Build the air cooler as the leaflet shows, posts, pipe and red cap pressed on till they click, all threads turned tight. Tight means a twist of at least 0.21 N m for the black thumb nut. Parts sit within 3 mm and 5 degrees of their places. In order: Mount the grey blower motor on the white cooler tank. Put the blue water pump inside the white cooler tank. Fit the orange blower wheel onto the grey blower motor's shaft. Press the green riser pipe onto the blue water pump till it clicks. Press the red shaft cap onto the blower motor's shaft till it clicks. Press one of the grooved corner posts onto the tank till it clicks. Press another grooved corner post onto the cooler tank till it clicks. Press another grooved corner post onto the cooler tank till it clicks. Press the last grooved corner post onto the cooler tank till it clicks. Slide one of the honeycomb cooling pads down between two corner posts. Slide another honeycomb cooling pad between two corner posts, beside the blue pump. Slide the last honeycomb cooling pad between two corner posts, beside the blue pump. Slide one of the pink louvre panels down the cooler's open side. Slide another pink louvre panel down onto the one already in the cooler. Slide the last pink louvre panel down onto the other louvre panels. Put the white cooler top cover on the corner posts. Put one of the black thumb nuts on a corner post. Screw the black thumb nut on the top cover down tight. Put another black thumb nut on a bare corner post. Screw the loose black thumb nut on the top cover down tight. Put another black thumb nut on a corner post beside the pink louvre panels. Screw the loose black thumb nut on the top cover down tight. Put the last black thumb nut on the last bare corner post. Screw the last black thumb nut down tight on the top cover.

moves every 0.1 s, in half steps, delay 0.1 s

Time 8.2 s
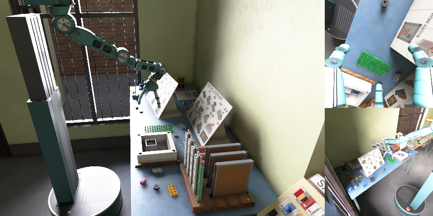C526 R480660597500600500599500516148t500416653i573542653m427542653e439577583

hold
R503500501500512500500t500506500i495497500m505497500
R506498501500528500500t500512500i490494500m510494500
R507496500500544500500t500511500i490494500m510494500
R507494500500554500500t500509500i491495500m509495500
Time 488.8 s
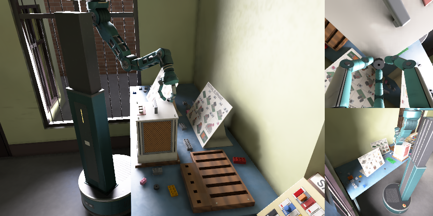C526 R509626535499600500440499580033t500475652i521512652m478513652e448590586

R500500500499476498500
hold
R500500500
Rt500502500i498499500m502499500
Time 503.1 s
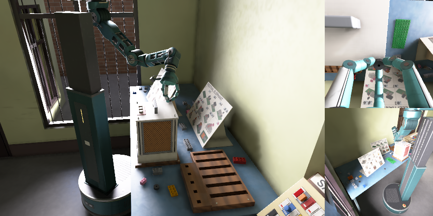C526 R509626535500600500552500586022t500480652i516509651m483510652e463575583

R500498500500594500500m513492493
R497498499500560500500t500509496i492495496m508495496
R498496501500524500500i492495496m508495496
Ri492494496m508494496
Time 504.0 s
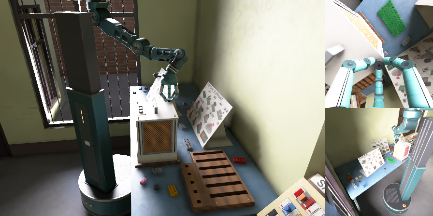C526 R509626535500600500588500547024t500480652i517510651m483510652e469563578

R498498501500486500500t500498500i502501500m499501500
R498500501500454500500t500498500i502501500m498501500
R501502502500422500500t500498500
R499502503500404500500i501500500
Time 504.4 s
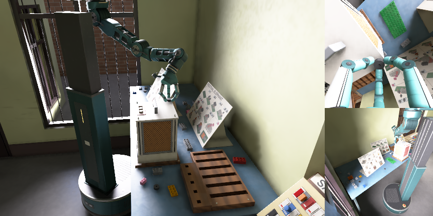C526 R509626535500600500576500565028t500477652i519511652m481511652e465571582

R498500501500400500500t500499500m499501500
R497500499500400500500t500498500i501501500m498501500
R497500499500400500500
R497500499500400500500i502501501
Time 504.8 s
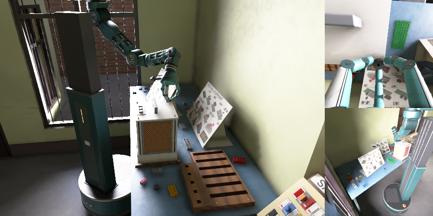C526 R509626536500600501515500599031t500476652i520512652m479512652e456584586

R499500498500400500500
R499500498500400500500
R500500500499406498500
R497500499499438498500
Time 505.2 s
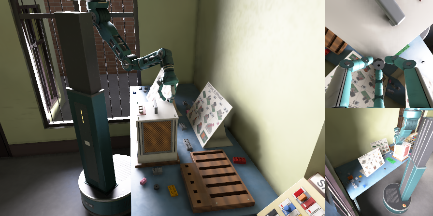C526 R509626535499600500446499584034t500475652i522513652m479512652e448590586

hold
R500500500
hold
Rt500502500i498499500m502499500
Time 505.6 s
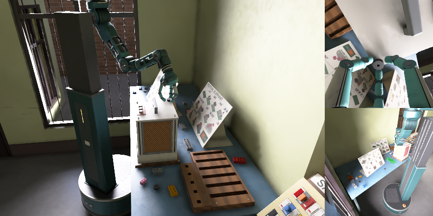C526 R509626535500600500432500573034t500475652i522513652m479512652e447590586

Rt500504500i496498500m504498500
R498500501500502500500t500504500i496497500
R498500501500504500500t500501500i499499500m501500500
R500500500500514500500t500504499i495497498m505497498
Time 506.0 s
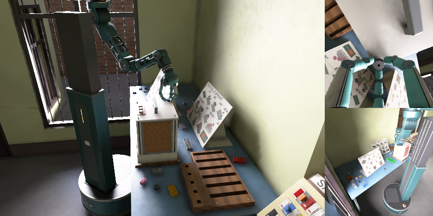C526 R509626535500600500432500574026t500479652i518511653m481511652e447591586

R500500500500546500500t500507497i491495495m510495495
R500500500500578500500t500506498i493496497m507496497
R500500500500596500500t500506498i493496497m508495497
R500498500500600500500t500507497i492495496m510494496
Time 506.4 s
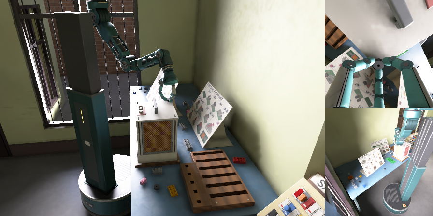C526 R509626536500600500465500594023t500480652i516509651m483510651e451588587

R500500500500600500500t500508496i490494495m511493494
R500500500501600502500t500510495i488493494m513493493
R500498500501600502500t500511495i487492493m514492492
R500498500498602501500i486492493m515491492
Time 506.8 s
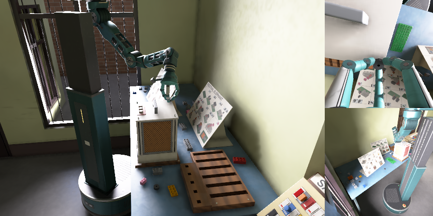C526 R509626536500600501535499594022t500480651i516509651m483510651e461578584

R500498500498602501500
R499498498500594500500
R497498499500560500500
R497498499500524500500t500509496i489493494m512493494
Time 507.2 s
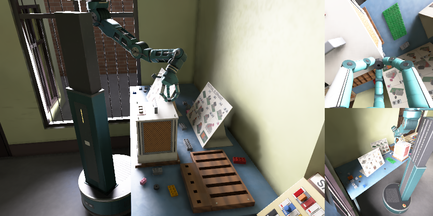C526 R509626535500600500586500551022t500481651i516509651m483510651e468563579

Rt500510496i487492493m513492493
Rt500509496i489493494m512493494
Rt500505498i493496497m507496497
Rt500502499i498499499m503498499
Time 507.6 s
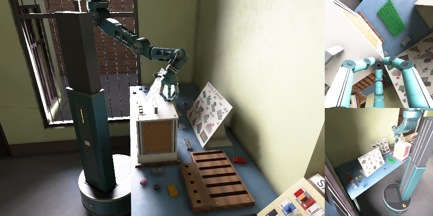C526 R509626535500600500588500547022t500480651i516509652m483510652e469562578

R497498499500498500500t500499500i501500500m500500499
R498498501500496500500t500499500m499500500
R498500501500486500500t500498500i501501500m499501500
R500500500500454500500t500498500i501501500m499501500
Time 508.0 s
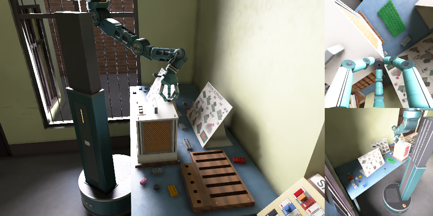C526 R509626535500600500586500551026t500479652i518510652m481511652e468564579

R500500500500422500500
R498500501500404500500i501500499
R498500501500400500500
R498500501500400500500i501501500m499501500
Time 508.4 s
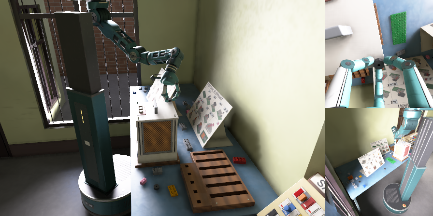C526 R509626536500600501541499591028t500477652i519511651m480511652e460579585

R497500499500400500500t500499500i502501500
R497500499499398498500t500498501i502501501m498501501
R500500500499398498500i502501501
R500500500500400500500
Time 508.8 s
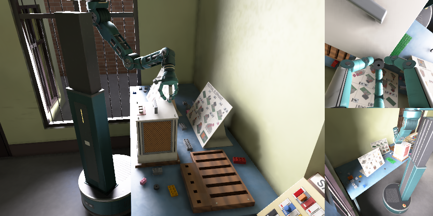C526 R509626535500600500470500595032t500476652i521512652m479512653e451588587

R500500500500408500500t500499500
R497500499500440500500
R499500498499476498500
hold
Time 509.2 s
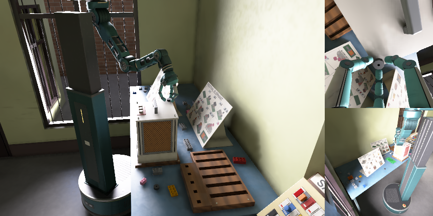C526 R509626535500600500432500573033t500475653i522512652m479512653e447590586

R500500500500500500500
hold
R498500501t500503500i498499500m503498500
Rt500505500i496498500m505497500
R500502500500502500500t500505500i496497500
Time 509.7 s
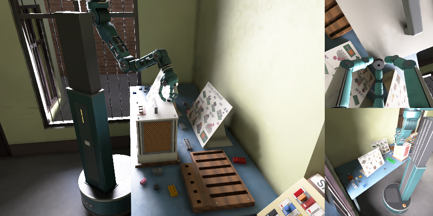C526 R509626535500600500432500573029t500477653i520512653m481511653e447591586

R500500500500504500500t500502499i497498499m504498498
R500500500500514500500t500506498i492496497m508495496
R501500502500546500500t500507497i491495496m510494495
R500500500500578500500i492495496
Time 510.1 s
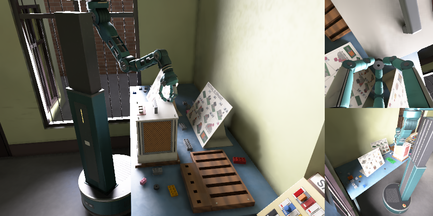C526 R509626535500600500443500582023t500480652i517510652m483510652e448590586

R500498500500596500500t500508496i491495495m511494494
R500498500500600500500t500509496i489494495m512493494
R502498499500602500500t500510496i488493494m514492493
R500498500500602500500t500512495i487492493m515491492
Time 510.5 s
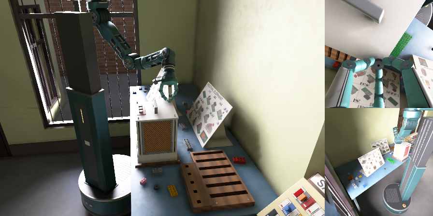C526 R509626536500600501509499600022t500480652i516509651m484509652e456584586

R500498500500600500500
R500498500500600500500
R501498497501600502500
R499498498501594502500t500510495i489493494m513492493
